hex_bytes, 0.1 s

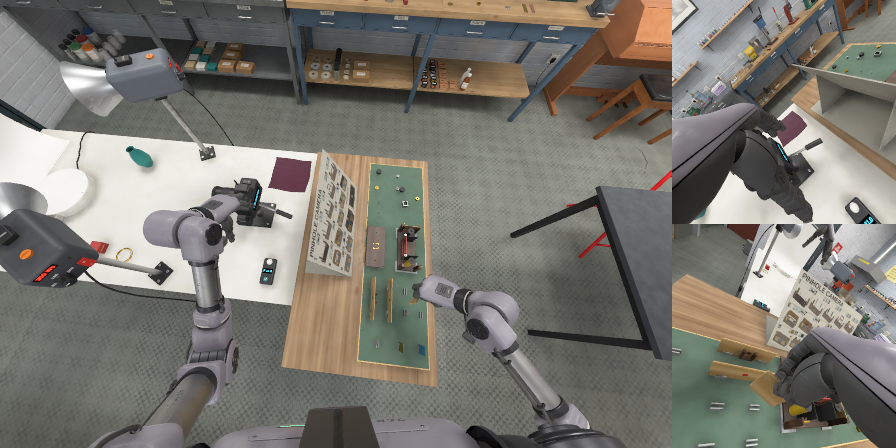R 271 755 45, -5 100 2, -86 -5 50, 0, tips 15 39 124, 21 55 125, 5 52 126, -12 42 56, -27 39 52. L -285 620 251, 0 100 0, -29 0 -96, 96, tips 15 12 123, 26 -105 124, 5 -106 125, -16 -106 122, -40 -102 103. Base. Head -3 69. Camera 939, 0 93 36, 100 0 0

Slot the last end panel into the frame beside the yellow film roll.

7708588078027E4985FFA8008008008008008008008008008008008007FD80B7F0800800800800800800000800800800800800800800800800800800800800800800800800800800800
